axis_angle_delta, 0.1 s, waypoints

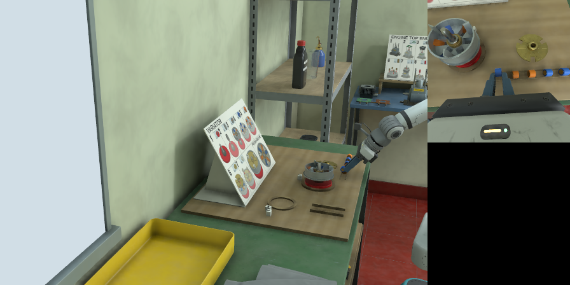R 439 161 57, 61 11 -79, 19 -98 2, 14. Base. Camera -25 1949 799, 48 -81 -34, -86 -51 0

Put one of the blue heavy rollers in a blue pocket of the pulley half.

position: 1.1 1.4 3.5; rotation: -0.50 0.72 0.48 8.4; gripper: 1.1
base: 0.0 0.0 0.0
